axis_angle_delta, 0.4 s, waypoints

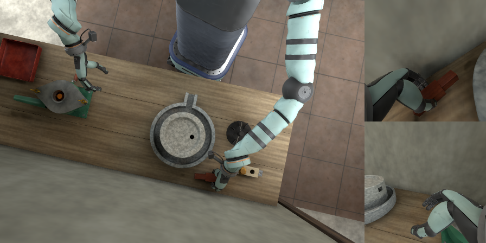R 582 -192 184, -6 61 -79, 100 9 0, 48, tips 12 9 105, 18 70 105, 3 70 105. L 705 327 19, 8 -20 -98, -92 -39 0, 27, tips 13 -19 104, 18 -59 105, 3 -59 105. Base. Camera 630 138 1076, -6 -2 -100, -47 88 1

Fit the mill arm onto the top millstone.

right position: 0.0 0.0 0.0; gripper: 4.8; thumb: 0.0 0.0 0.0; index: 0.0 0.0 0.0; middle: 0.0 0.0 0.0
left position: -0.1 0.0 1.8; rotation: 0.03 0.09 -1.00 0.9; gripper: 1.2; thumb: 0.1 -1.9 -0.5; index: -0.1 1.3 -0.4; middle: 0.0 0.8 -0.2
base: 0.0 0.0 0.0
